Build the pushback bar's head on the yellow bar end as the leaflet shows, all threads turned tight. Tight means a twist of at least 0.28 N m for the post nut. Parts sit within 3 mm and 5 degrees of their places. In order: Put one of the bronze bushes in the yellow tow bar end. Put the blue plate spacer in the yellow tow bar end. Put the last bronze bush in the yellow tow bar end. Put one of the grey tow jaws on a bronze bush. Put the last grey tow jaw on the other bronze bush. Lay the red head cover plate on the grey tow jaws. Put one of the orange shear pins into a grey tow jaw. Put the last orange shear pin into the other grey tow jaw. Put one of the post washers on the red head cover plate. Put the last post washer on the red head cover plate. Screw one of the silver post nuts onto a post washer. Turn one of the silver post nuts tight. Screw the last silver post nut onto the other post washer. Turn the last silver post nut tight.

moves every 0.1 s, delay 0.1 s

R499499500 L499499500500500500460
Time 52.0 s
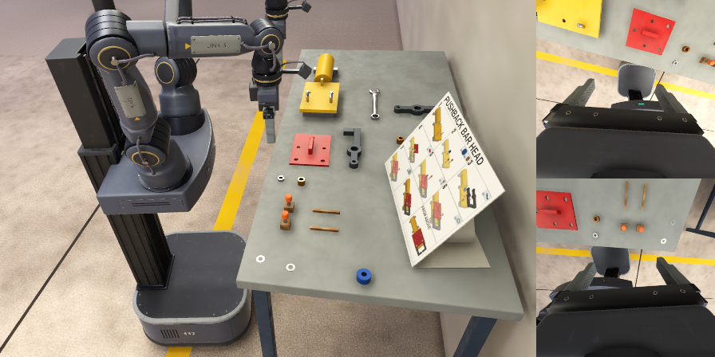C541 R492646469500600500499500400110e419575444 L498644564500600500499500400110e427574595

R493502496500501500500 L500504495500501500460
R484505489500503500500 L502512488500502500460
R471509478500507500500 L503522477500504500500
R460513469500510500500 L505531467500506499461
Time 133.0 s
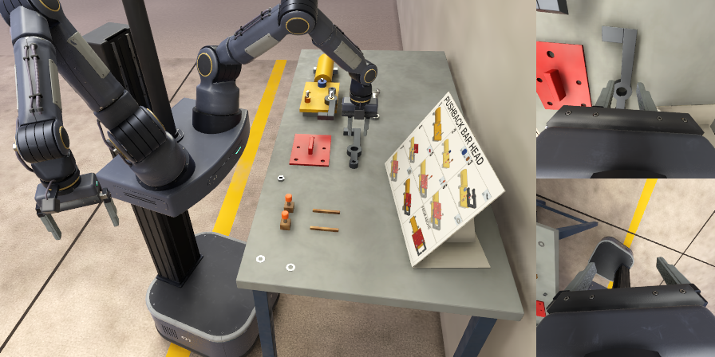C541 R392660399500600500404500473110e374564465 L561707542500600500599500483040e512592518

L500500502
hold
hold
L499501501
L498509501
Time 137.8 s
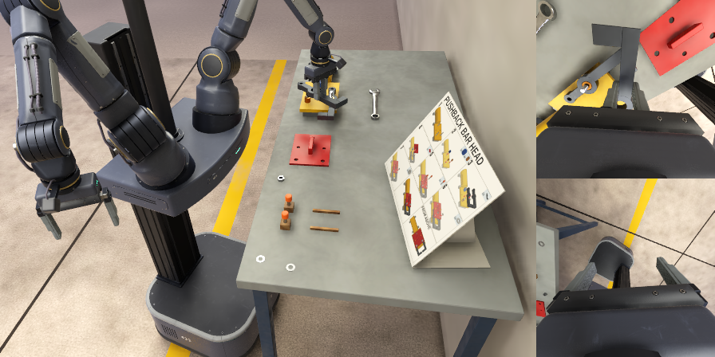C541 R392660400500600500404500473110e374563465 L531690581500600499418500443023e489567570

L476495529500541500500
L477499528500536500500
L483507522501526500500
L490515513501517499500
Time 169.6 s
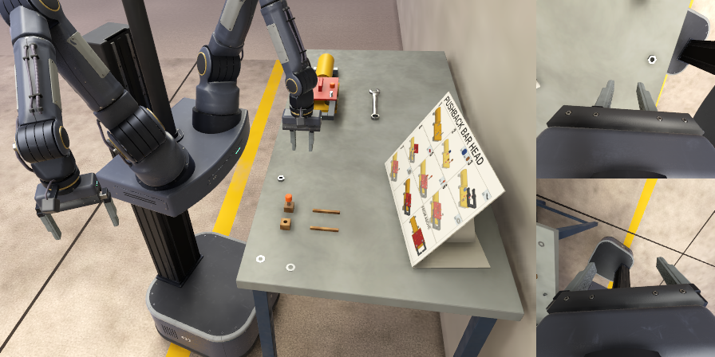C541 R392660399500600500404500473110e374563465 L512694505500600501402500521041e488566532

L480505442499516500500e492512463
L481504444499514500500e491513464
L484503453499511500500
L489503468499506500500
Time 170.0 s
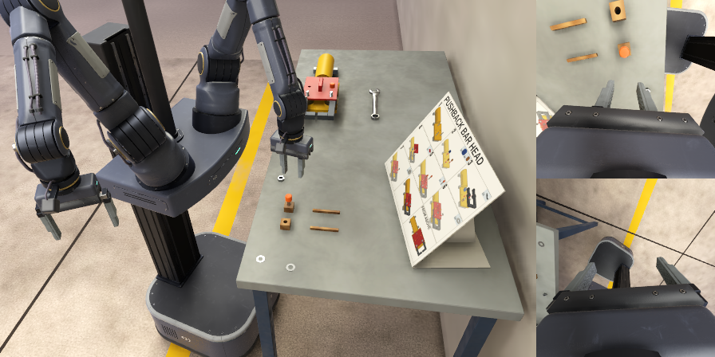C541 R392660399500600500404500473110e374563465 L504696479500600501411500545041e484571515

L494502481500503500500
L498500493
hold
L500499502499500500500
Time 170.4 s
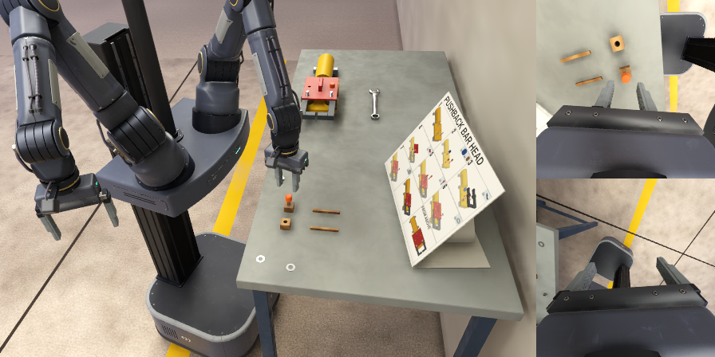C541 R392660399500600500404500473110e374563465 L501697469500600501414500550041e483574509

hold
hold
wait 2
L501500502
L501500503
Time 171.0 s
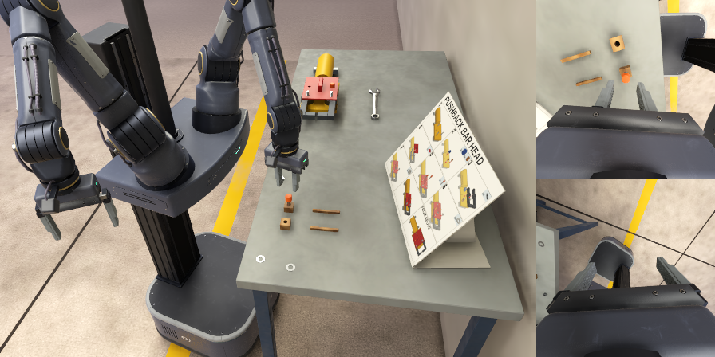C541 R392660399500600500404500473110e374563465 L501697469500600500414500550041e483574509

hold
hold
hold
L499509501
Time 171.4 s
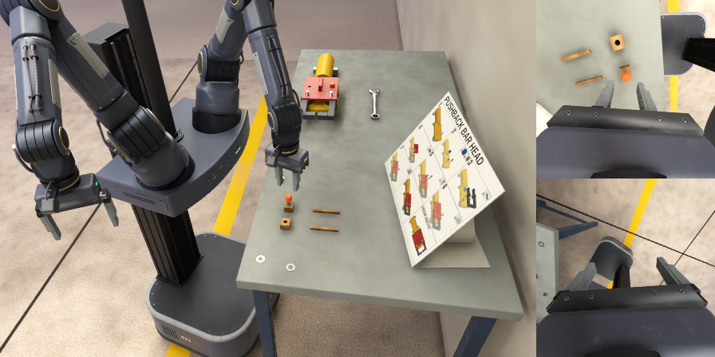C541 R392660399500600500404500473110e374563465 L501698469500600500414500550041e484574510

L499519501
L499524502
L500523502
L500518501
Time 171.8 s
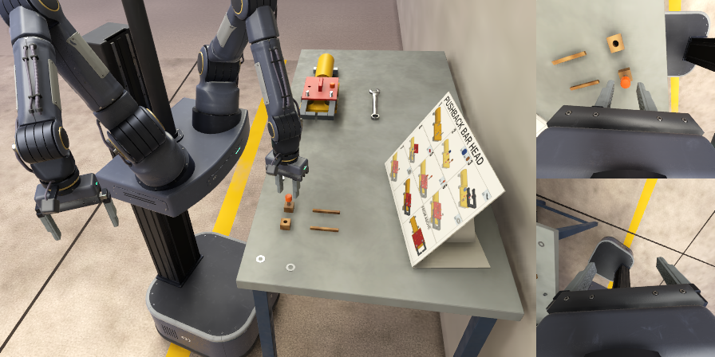C541 R392660399500600500404500473110e374563465 L501706469500600500414500550041e485578505

L500511501
L499504501
hold
hold
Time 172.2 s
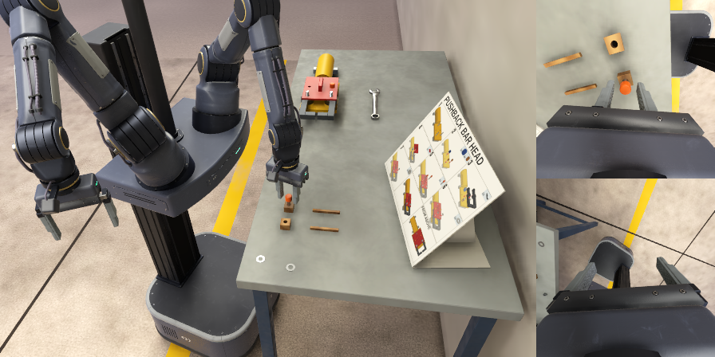C541 R392660399500600500404500473110e374563465 L501710469500600500414500550041e487581502

hold
L500500501500500500460
hold
hold
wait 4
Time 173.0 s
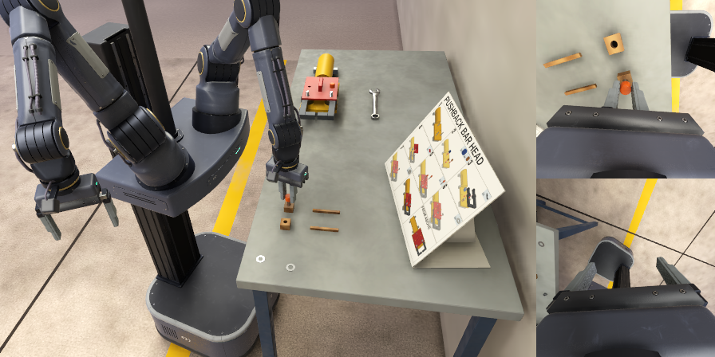C541 R392660399500600500404500473110e374563465 L501710469500600500414500550019e487582502

hold
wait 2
L500488501
L500477502
L500468504500498500500
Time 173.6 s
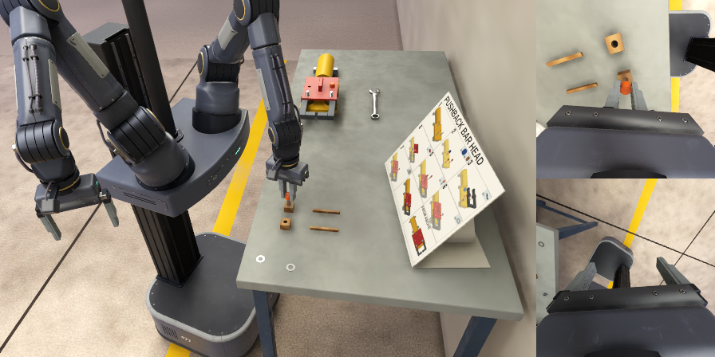C541 R392660399500600500404500473110e374563465 L501707469500600500414500550018e487580503

L501465510500496500500
L504468525500491500500
L507476542500485501500
L510483554500479501500e493480538
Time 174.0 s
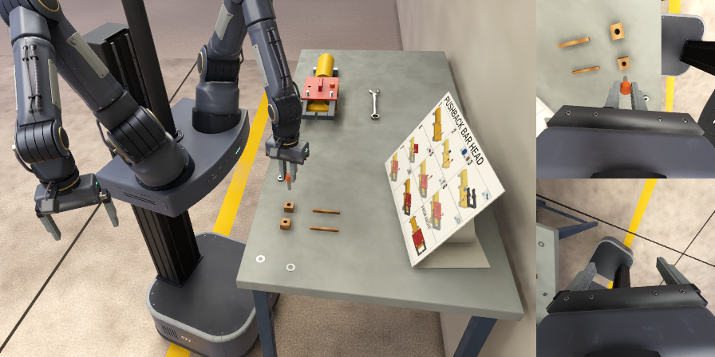C541 R392660399500600500404500473110e374563465 L502693477500600500409500541018e483571514

L511487560500475500500e492483537
L510490560500473500500
L510492561501471500500
L511494561501469500500
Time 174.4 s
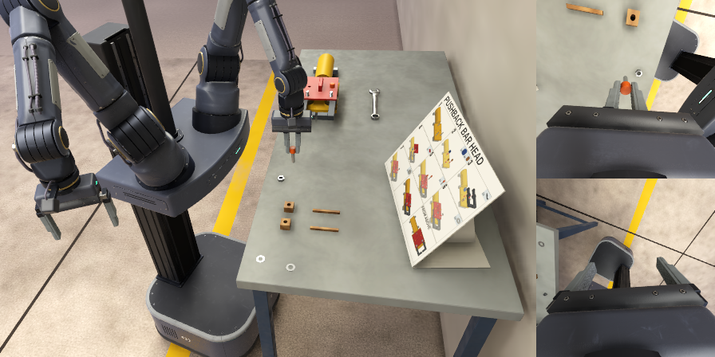C541 R392660399500600500404500473110e374563465 L506688502500600499400500505018e480563531

L511494559501468500500
L510494558501467500500
L510493558501466500500
L511493558501465500500
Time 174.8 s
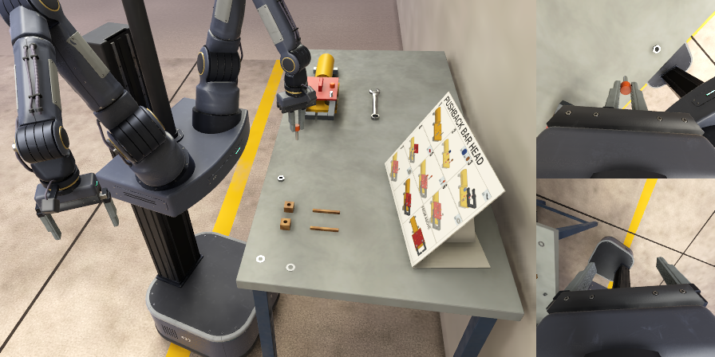C541 R392660399500600500404500473110e374563465 L510686527499600499410499457018e477560547

L511494558501465500500e490498525
L511494558501465500500e491499522
L511493557501465499500
L511493557501465499500
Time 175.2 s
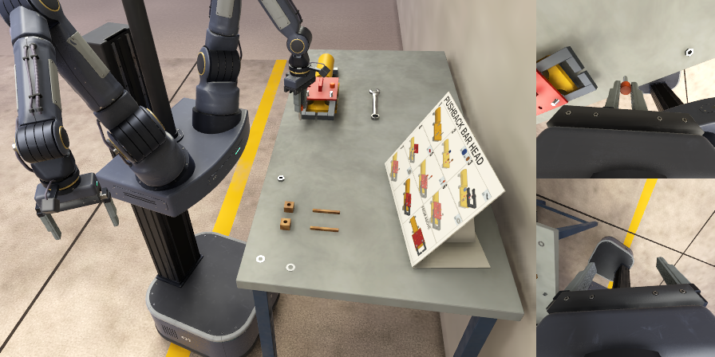C541 R392660399500600500404500473110e374564465 L514683552499600499444499417018e473559560

L512494559501466500500
L512494559501467500500
L512493559501467500500
L512493560501468500500
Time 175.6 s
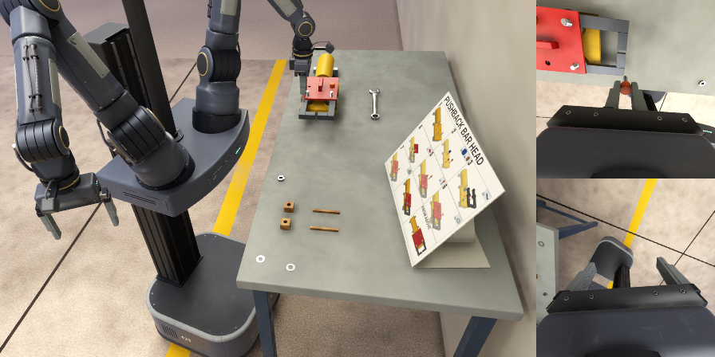C541 R392660399500600500404500473110e374563465 L518680577500600499491499400018e471559567

L512493561501469500500
L511494559501472500500
L511496560501475500500
L510500556500479500500
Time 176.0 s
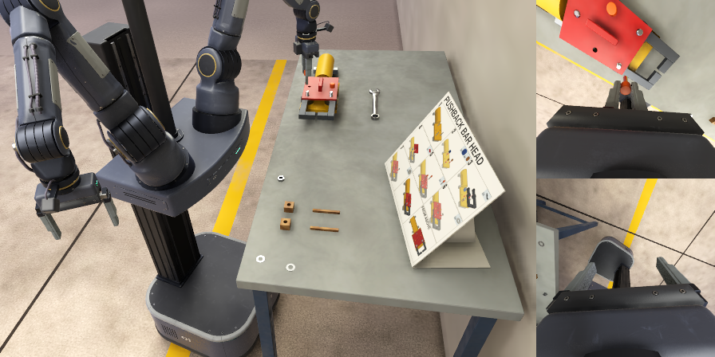C541 R392660399500600500404500473110e374563465 L523678603500600500536500407018e480562567

L509505551500482500500
L506514534501488500500
L503522519501493500500e527519507
L500524507e521516505
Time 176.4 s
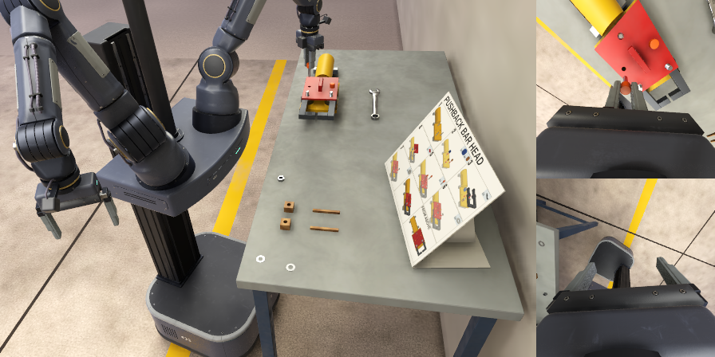C541 R392660400500600500404500473110e374563465 L526682622499600500556500417018e496571571

L499522502
L499512500
hold
hold
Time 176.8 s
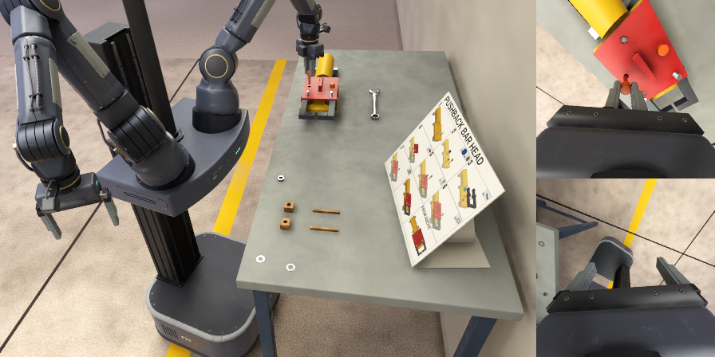C541 R392660400500600500404500473110e374563465 L526690623500600500557500418018e502576573

hold
hold
L499499499
hold
L499499499
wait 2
L499500499
L499502499
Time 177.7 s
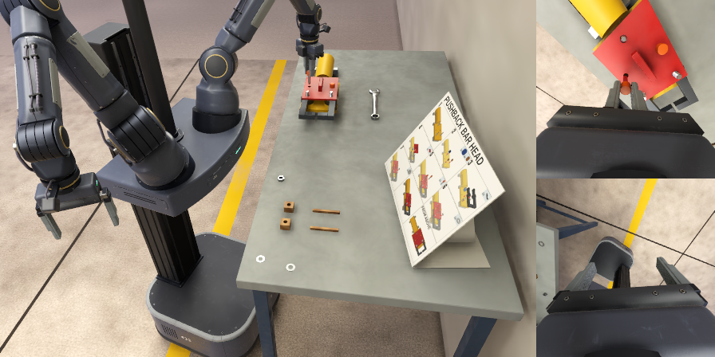C541 R392660400500600500404500473110e374563465 L526690623500600500557500418018e502576573

L500504500
L500504500
L499504500
L499503499
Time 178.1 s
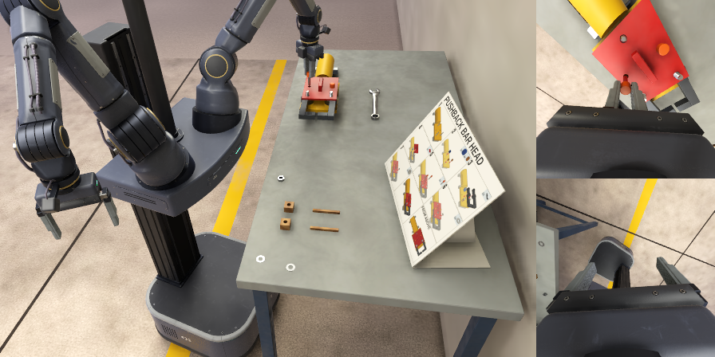C541 R392660400500600500404500473110e374563465 L526691623499600500558500418018e503577573

L500503499
L500503500
L499503500
L499502500
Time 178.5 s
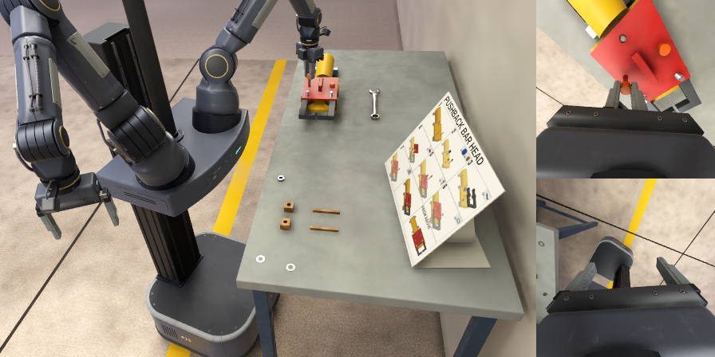C541 R392660399500600500404500473110e374563465 L526693622499600500557500418018e504577573

L499502500
L499502500
L499503500
L499504500
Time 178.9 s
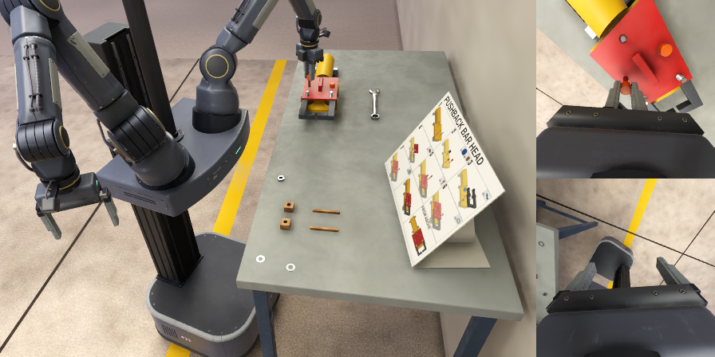C541 R392660399500600500404500473110e374563465 L526694622500600500557500418018e504578574

L499504500
L500505500
L500505500
L499505500
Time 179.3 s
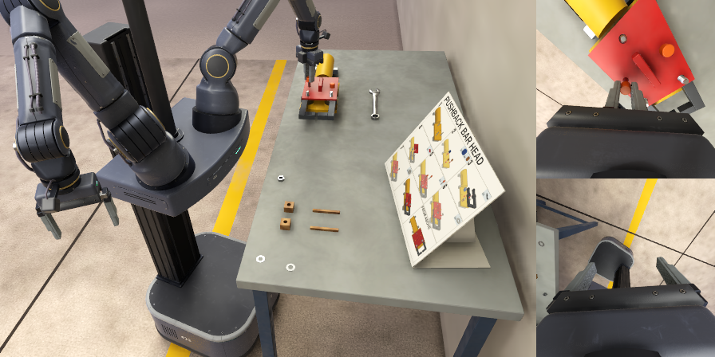C541 R392660400500600500404500473110e374563465 L526696622500600500558500418018e505579575

L499504500
L499504500
L500503500
L500503500
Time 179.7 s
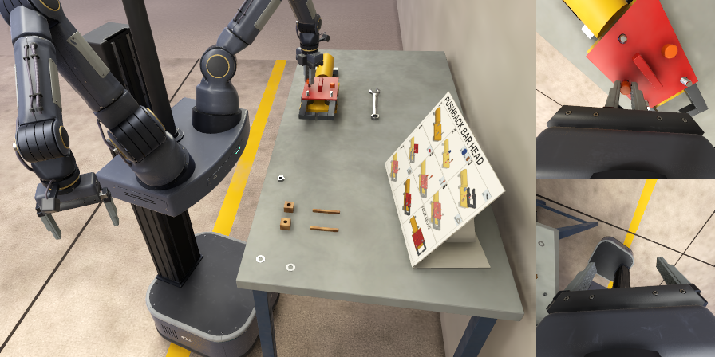C541 R392660399500600500404500473110e374563465 L526699622500600500557500418018e506581575

L499503500
L499504500
L499504500
L499504500
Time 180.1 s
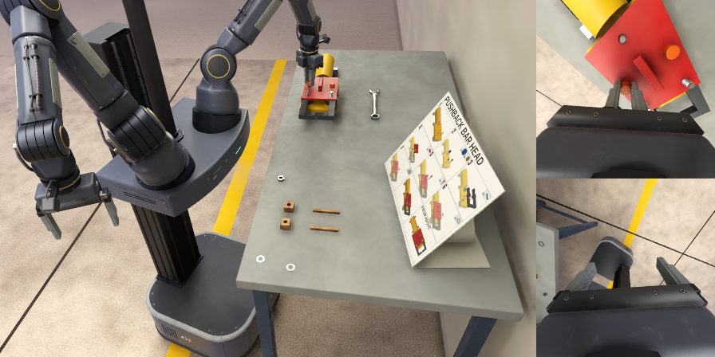C541 R392660399500600500404500473110e374563465 L526700622500600500558500418018e507582576

L499504500
hold
hold
hold
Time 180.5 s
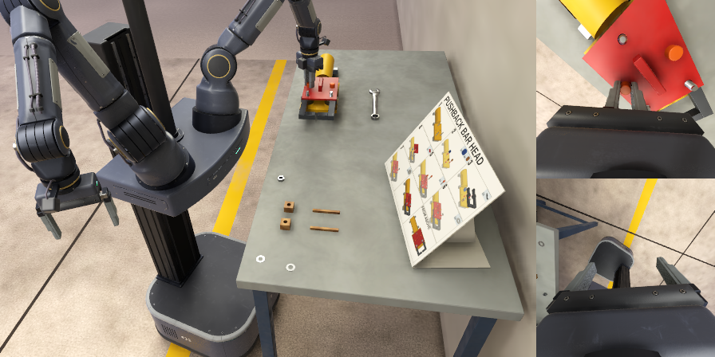C541 R392660400500600500404500473110e374563465 L526702622500600500557500418018e508583577

L499499500500500500540
L499500500500500500540
L499500500500499500540
L499499500500499500540
L500499499500500500540
L500499499500500500530
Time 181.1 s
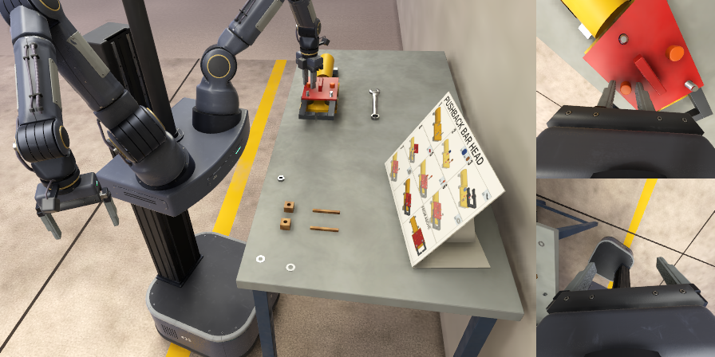C541 R392660400500600500404500473110e374563465 L526702623500600500558500419042e508583577

hold
hold
L499494500
L499483500
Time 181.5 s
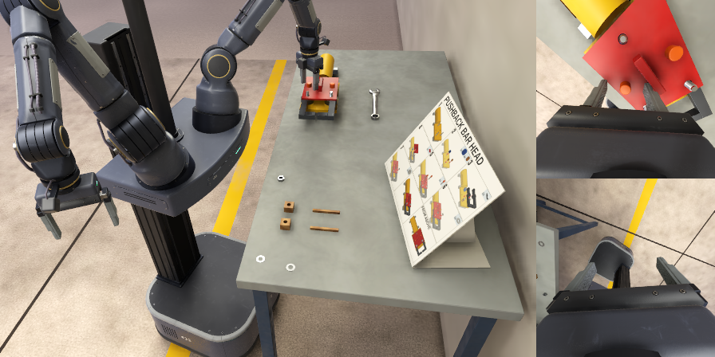C541 R392660400500600500404500473110e374563465 L526702622500600500558500419065e508583577

L499472497500501500500
L498466493500502500500
L495470481500504500500
L491480464500507500500e475476480
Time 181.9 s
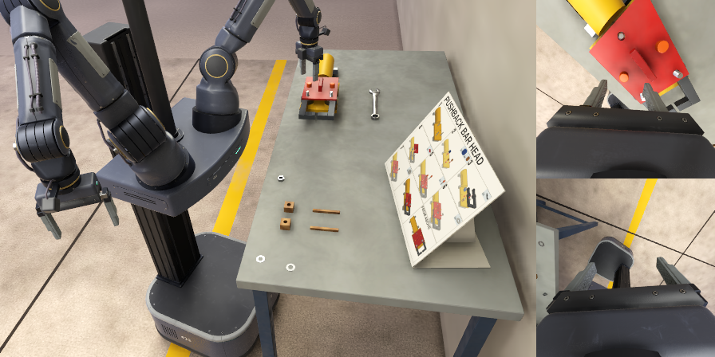C541 R392660400500600500404500473110e374563465 L525690620500600500556500417065e502576573

L488492449500510500500
L487500440500512500500
L485504437500514500500
L485506436500516500500
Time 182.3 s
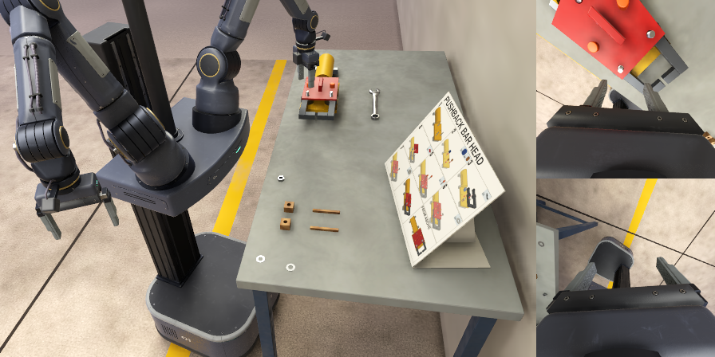C541 R392660399500600500404500473110e374563465 L521687598500600500543500410065e490566565

L485507435500518500500
L485507436500518501500
L486507436499519501500e493497473
L485507435499520500500e494498470
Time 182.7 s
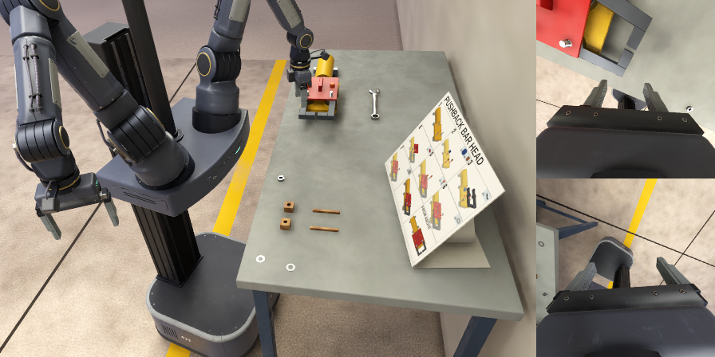C541 R392660399500600500404500473110e374563465 L514690570500600501518501402065e483562556

L485507435499521500500
L485507436499521500500
L486507437499521500500
L486507436499522500500
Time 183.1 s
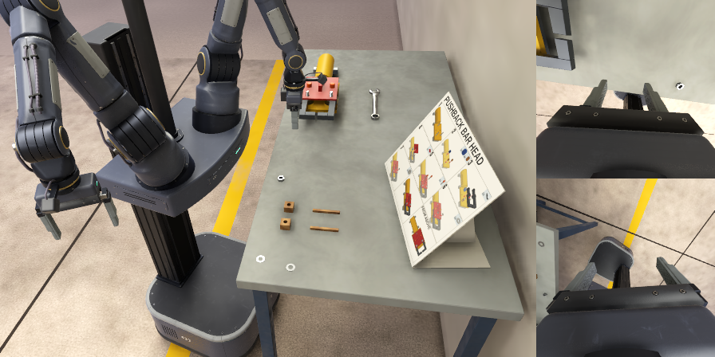C541 R392660399500600500404500473110e374563465 L508694542500600501486501401065e482562542

L486507435499522500500
L485507436499522500500
L485507436499522500500
L486508435499522501500
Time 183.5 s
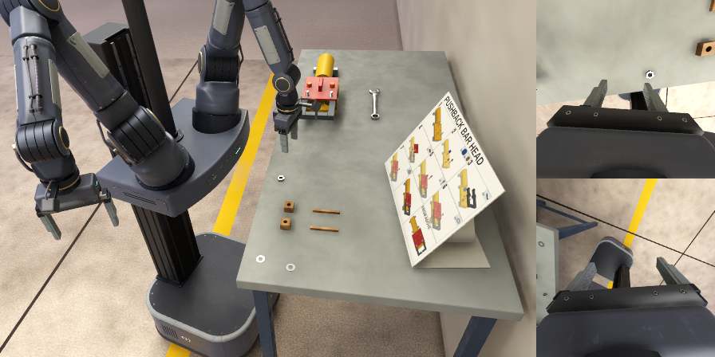C541 R392660399500600500404500473110e374563465 L502697514501600501455501411065e478564525

L486508435499522501500
L486507434499521501500
L485507434499520500500e484517466
L486507436499519500500e485518468
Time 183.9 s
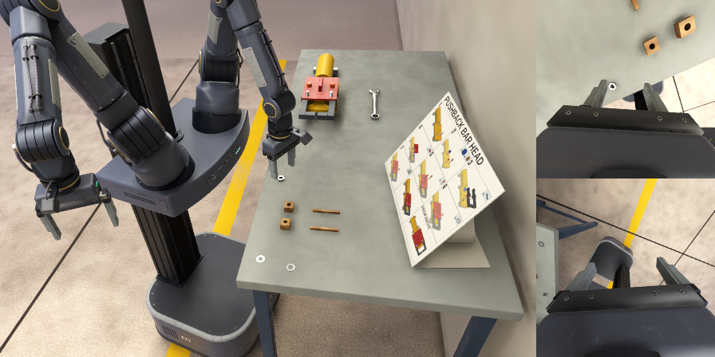C541 R392660399500600500404500473110e374563465 L497700486500600501429501430065e472570509

L486507436499519501500e488520470
L485507435499519501500
L485507435499517500500
L486507438499515500500
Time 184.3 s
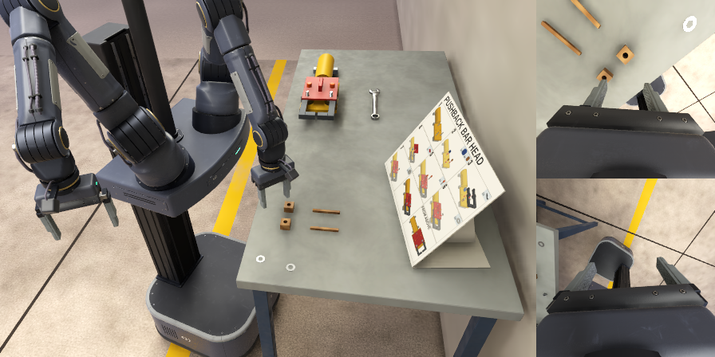C541 R392660399500600500404500473110e374564465 L491704458500600501412501453065e466579495

L486507440499514500500
L487507441499512500500
L489505451499509500500
L492503465499506500500
